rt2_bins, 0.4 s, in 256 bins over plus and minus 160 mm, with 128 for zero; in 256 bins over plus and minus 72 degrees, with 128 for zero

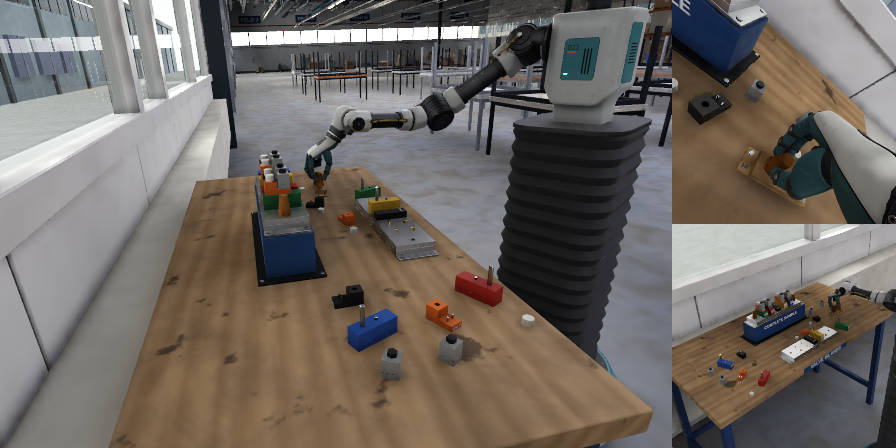R 513 -624 942, 0 0 -100, 87 -50 0, 14, tips 15 33 124, 23 61 125, 6 63 125, -10 40 62, -21 39 56. Base. Camera 1407 452 1327, -62 -69 -37, -74 68 -4

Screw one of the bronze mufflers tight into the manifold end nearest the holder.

0 126 160 155 128 128 163 255 128 128 128 128 127 128 128 128 128 128 129 126 128 128 127 128 128 128
